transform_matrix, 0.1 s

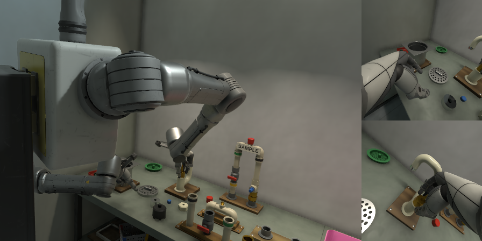R 613 155 107, 7 2 -100, 93 37 7, 36, tips 14 23 134, 26 77 135, 5 75 135, -11 44 68. L 371 195 91, 63 -8 -77, -12 -99 0, 33, tips 13 -17 134, 16 -85 136, 7 -47 80, -11 -44 71. Base. Camera -202 -706 633, 65 72 -23, 75 -65 9
right matrix: -0.370 0.926 0.071 0.613 0.929 0.370 0.015 0.155 -0.012 0.071 -0.997 0.107; gripper: 0.036; thumb: 0.014 0.023 0.134; index: 0.026 0.077 0.135; middle: 0.005 0.075 0.135; ring: -0.011 0.044 0.068
left matrix: 0.767 -0.119 0.630 0.371 -0.091 -0.993 -0.077 0.195 0.635 0.002 -0.773 0.091; gripper: 0.033; thumb: 0.013 -0.017 0.134; index: 0.016 -0.085 0.136; middle: 0.007 -0.047 0.080; ring: -0.011 -0.044 0.071
base: 0.000 0.000 0.000

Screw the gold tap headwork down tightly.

right matrix: -0.763 0.643 0.065 0.611 0.646 0.763 0.023 0.156 -0.035 0.059 -0.998 0.106; gripper: 0.035; thumb: 0.014 0.025 0.134; index: 0.026 0.076 0.135; middle: 0.006 0.076 0.135; ring: -0.011 0.044 0.071
left matrix: 0.767 -0.119 0.630 0.372 -0.090 -0.993 -0.077 0.195 0.635 0.002 -0.772 0.091; thumb: 0.013 -0.018 0.134; middle: 0.006 -0.047 0.080; ring: -0.011 -0.044 0.070
